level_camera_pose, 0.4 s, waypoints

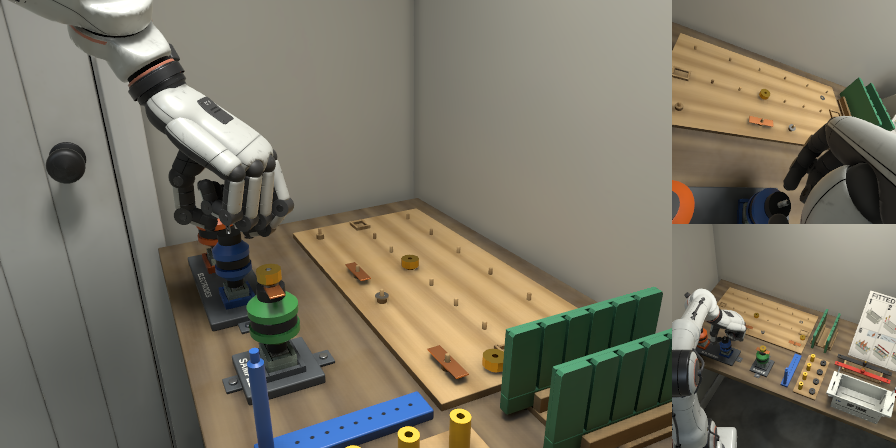R -152 272 643, -16 99 3, 98 16 -14, 17, tips 25 39 154, 24 94 157, 9 62 105, -14 58 93, -30 55 85. Camera 1228, -2 38 93, 100 5 0
R462568411484599503598516486017t500500500i500500500m500500500r500500500l500500500

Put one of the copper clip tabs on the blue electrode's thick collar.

R462567411484599503598516486015t500503500i501498499r500500501l501500500
